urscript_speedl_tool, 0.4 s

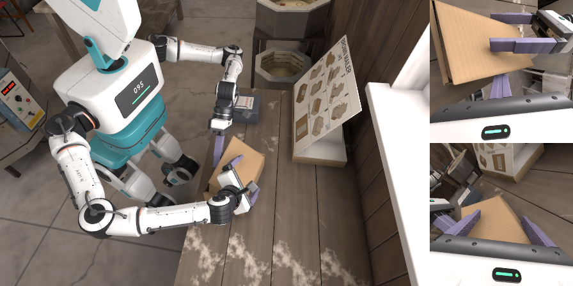R 57 781 468, 35 57 74, 40 63 -67, 119. L -50 771 509, -18 76 -62, -20 -64 -74, 0. Base. Camera 1634, -6 79 62, 100 7 0

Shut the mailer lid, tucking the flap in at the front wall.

speedl(in_tool([-0.027, 0.006, 0.005, -0.02, 0.00, -0.31]), a=5) # right
rq_move(19) # right
speedl(in_tool([-0.038, -0.027, -0.009, 0.00, 0.00, 0.00]), a=5) # left
rq_move(255) # left
set_base([0.000, 0.000, 0.000])
